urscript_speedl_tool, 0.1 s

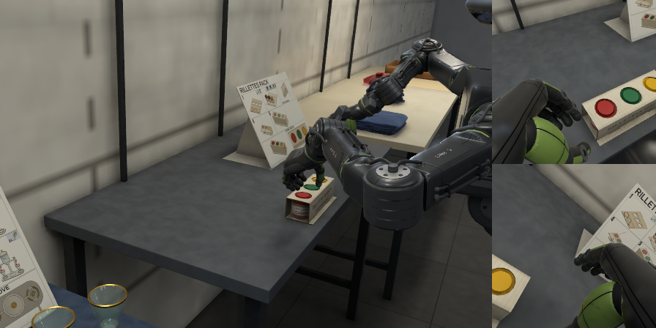R 297 454 1476, -12 99 6, -88 -13 45, 96, tips 15 -11 123, 21 105 125, 4 104 126, -13 106 122, -27 102 104. L 185 463 1183, 35 85 39, 81 -7 -58, 29, tips 15 -25 124, 21 -69 125, 4 -69 125, -12 -69 122, -28 -71 109. Base. Camera 1427, 2 34 94, 100 -5 0

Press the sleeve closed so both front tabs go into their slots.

halt
